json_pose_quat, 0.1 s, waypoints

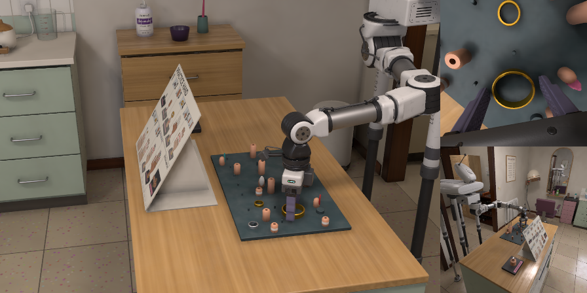R 701 355 26, 0 0 -100, -57 -82 0, 73. Base. Camera 1308 1527 825, -30 -85 -43, -94 33 0
{"arm": {"position": [0.701, 0.355, 0.026], "rotation": [0.000, -0.954, 0.300, 0.000], "gripper": 0.073}, "base": [0.000, 0.000, 0.000]}

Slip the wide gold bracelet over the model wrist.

{"arm": {"rotation": [0.001, -0.952, 0.305, -0.001], "gripper": 0.033}}
